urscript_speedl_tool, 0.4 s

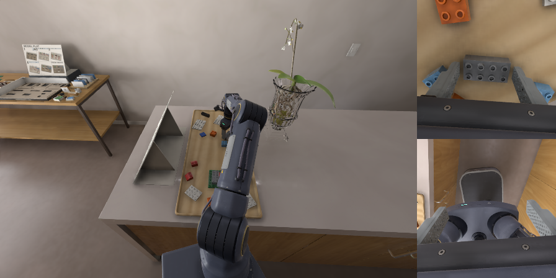R 404 232 -63, 0 100 0, 24 0 -97, 110. L 115 645 711, 0 100 0, 65 0 76, 73. Base. Head 76 44. Camera 678, 0 70 72, 100 0 0

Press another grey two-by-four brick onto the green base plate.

speedl(in_tool([0.000, 0.000, 0.000, 0.00, 0.00, 0.00]), a=5) # right
rq_move(0) # right
speedl(in_tool([-0.001, 0.001, 0.015, 0.01, 0.00, -0.01]), a=5) # left
rq_move(178) # left
set_base([0.000, 0.000, 0.000])
set_head([0.00, 0.00])
